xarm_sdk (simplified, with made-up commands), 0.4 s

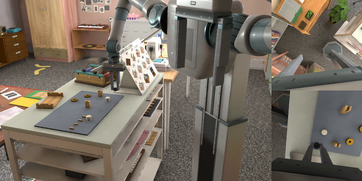R 204 -566 72, 0 0 -100, 73 -68 0, 26. L 384 418 496, 0 0 -100, 0 -100 0, 128. Base. Camera 780 899 698, -41 -83 -38, -89 45 -2
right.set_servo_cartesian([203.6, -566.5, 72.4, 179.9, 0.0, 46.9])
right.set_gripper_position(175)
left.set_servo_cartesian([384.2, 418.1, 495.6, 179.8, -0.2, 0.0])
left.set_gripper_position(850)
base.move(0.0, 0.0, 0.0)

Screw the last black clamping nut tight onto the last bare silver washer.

right.set_servo_cartesian([203.9, -565.8, 189.8, 180.1, -0.2, 47.0])
right.set_gripper_position(3)
left.set_servo_cartesian([384.3, 418.5, 495.5, 179.8, -0.3, 0.0])
base.move(0.1, 0.1, 0.0)
